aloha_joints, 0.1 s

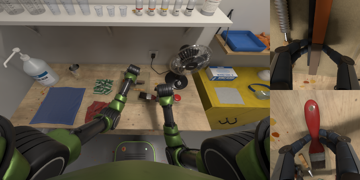R joints -10 -4 124 -15 -83 -159, 471 -179 967, 0 1 -100, -97 24 0, 17, tips 0 -17 145, 12 17 147, -12 17 146. L joints -23 27 76 -14 -65 -159, 657 5 925, 0 0 -100, 100 -6 0, 31, tips 0 25 145, 12 -24 147, -12 -24 146. Torso joints 686. Base. Head 0 58. Camera 103 -1 1677, 53 0 -85, 0 -100 0
[-0.398, 0.470, 1.324, -0.242, -1.133, -2.777, 0.25, 0.000, 0.025, 0.145, 0.012, -0.024, 0.147, -0.012, -0.024, 0.146, -0.179, -0.072, 2.171, -0.263, -1.449, -2.770, 0.14, 0.000, -0.017, 0.145, 0.012, 0.017, 0.147, -0.012, 0.017, 0.146, 0.686, 0.000, 0.000, 0.000, 0.001, 1.013]

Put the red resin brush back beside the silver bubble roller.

[-0.411, 0.466, 1.328, -0.242, -1.133, -2.776, 0.13, 0.000, 0.016, 0.143, 0.012, -0.015, 0.144, -0.012, -0.018, 0.145, -0.182, -0.072, 2.170, -0.276, -1.451, -2.765, 0.02, 0.000, 0.004, 0.135, 0.012, -0.002, 0.139, -0.012, 0.000, 0.140, 0.686, 0.000, 0.000, 0.000, 0.000, 1.013]
